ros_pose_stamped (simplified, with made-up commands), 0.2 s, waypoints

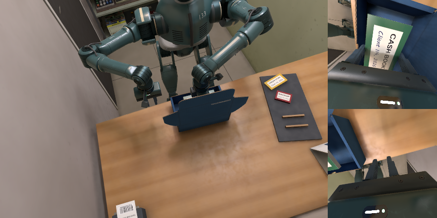R 430 -259 122, 0 0 -100, 3 -100 0, 26. L 465 -35 98, -1 0 -100, 100 2 -1, 90. Base. Camera 960 -185 971, -49 -3 -87, 18 98 -13
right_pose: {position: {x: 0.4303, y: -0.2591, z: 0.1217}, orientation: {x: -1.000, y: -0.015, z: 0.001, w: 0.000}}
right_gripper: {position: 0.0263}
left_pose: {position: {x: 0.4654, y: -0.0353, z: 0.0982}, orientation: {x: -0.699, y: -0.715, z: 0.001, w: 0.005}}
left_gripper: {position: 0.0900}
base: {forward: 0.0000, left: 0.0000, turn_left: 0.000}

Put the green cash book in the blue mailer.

right_pose: {position: {x: 0.4313, y: -0.2587, z: 0.1219}, orientation: {x: -1.000, y: -0.015, z: 0.001, w: 0.000}}
left_pose: {position: {x: 0.4684, y: -0.0424, z: 0.0473}, orientation: {x: -0.699, y: -0.715, z: 0.001, w: 0.002}}
left_gripper: {position: 0.0842}
base: {forward: 0.0000, left: 0.0003, turn_left: 0.001}
